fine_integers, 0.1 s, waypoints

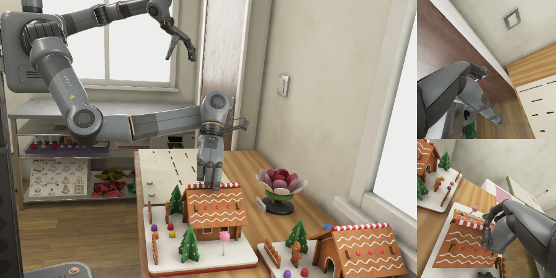R 426 -635 144, -1 0 -100, -54 -84 1, 0, tips 17 34 107, 25 54 109, 6 45 65, -13 42 58. L 606 36 428, 0 0 -100, -100 0 0, 96, tips 17 13 122, 29 -106 123, 6 -107 125, -18 -107 121. Base. Camera 28 -1312 513, 46 84 -29, 88 -46 8
42626,-63500,14411,30093,-8871,-91,0,1713,3436,10719,2460,5425,10853,560,4480,6497,-1346,4204,5782,60589,3581,42835,22216,-22210,-11,9600,1685,1264,12196,2906,-10597,12349,560,-10689,12459,-1799,-10703,12099,0,0,0

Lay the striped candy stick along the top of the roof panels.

42657,-63476,14119,30086,-8884,-86,0,1785,3773,10597,2463,5058,10661,560,4481,6488,-1322,4127,5832,60524,3542,42847,22216,-22210,-7,9600,1684,1263,12196,2906,-10597,12349,560,-10689,12459,-1799,-10703,12099,-1,-3,5
